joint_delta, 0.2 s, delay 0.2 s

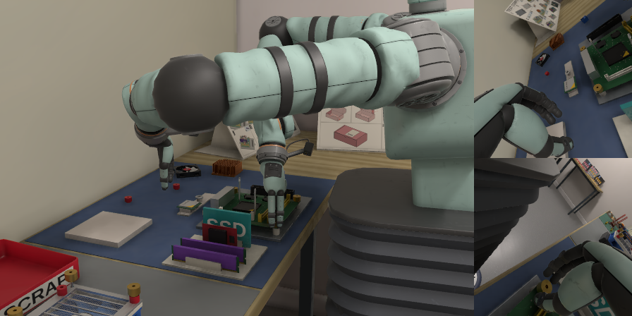R joints 96 36 -113 120 62 -21 27, 291 22 41, -1 0 -100, -17 99 0, 22, tips 13 22 104, 20 57 105, 5 57 105. L joints 76 59 -74 102 107 -52 -1, 497 100 130, 0 0 -100, -35 94 0, 28, tips 13 -19 105, 20 -60 106, 6 -59 105. Torso joints 255. Base. Camera 82 979 449, 28 -92 -27, -96 -29 0

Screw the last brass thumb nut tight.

R493498501496495498500495t500505500i500496500m500495500 L500500500500500500500501t500501500i500500500m500500500 B500500500
